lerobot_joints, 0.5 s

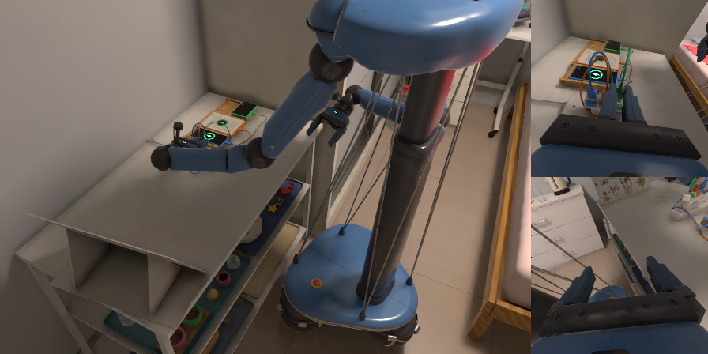R joints 2 -35 125 66 -89 91, 233 -18 111, 6 91 -41, 100 -6 0, 92. L joints 34 25 64 68 -111 81, 539 295 125, 20 -92 -34, -98 -21 -1, 15. Torso joints 673. Base. Camera -438 1085 1054, 48 -57 -67, -77 -64 -1
{"right_j1.pos": 2.1, "right_j2.pos": -34.9, "right_j3.pos": 125.1, "right_j4.pos": 65.9, "right_j5.pos": -88.7, "right_j6.pos": 90.8, "right_grip.pos": 98, "left_j1.pos": 34.5, "left_j2.pos": 24.9, "left_j3.pos": 64.2, "left_j4.pos": 68.2, "left_j5.pos": -110.5, "left_j6.pos": 80.6, "left_grip.pos": 16, "t1.pos": 673.0, "forward.pos": 0.0, "left.pos": 0.0, "turn_left.pos": 0.0}

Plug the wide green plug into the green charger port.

{"right_j1.pos": 2.1, "right_j2.pos": -34.9, "right_j3.pos": 125.1, "right_j4.pos": 65.9, "right_j5.pos": -88.7, "right_j6.pos": 90.8, "right_grip.pos": 98, "left_j1.pos": 34.0, "left_j2.pos": 24.5, "left_j3.pos": 64.5, "left_j4.pos": 68.4, "left_j5.pos": -110.1, "left_j6.pos": 81.1, "left_grip.pos": 0, "t1.pos": 673.0, "forward.pos": 0.0, "left.pos": 0.1, "turn_left.pos": 0.0}
